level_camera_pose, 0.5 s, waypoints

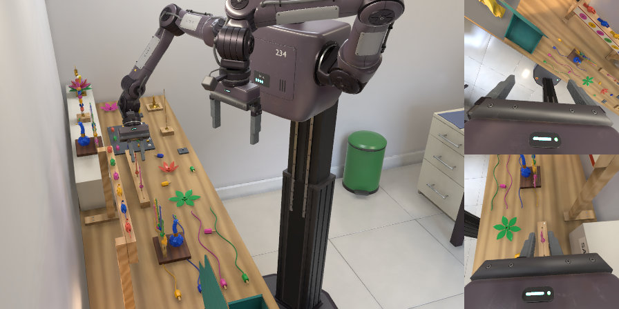R -346 920 1566, 19 76 -62, -95 -2 -32, 26. L 7 523 1021, 0 100 0, -73 0 68, 110. Base. Camera 1083, 0 50 87, 100 0 0
R413730642519576438405498468026 L502631505500600500427500568110 B500500500

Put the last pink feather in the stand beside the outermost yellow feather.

R413742640519577439405498468026
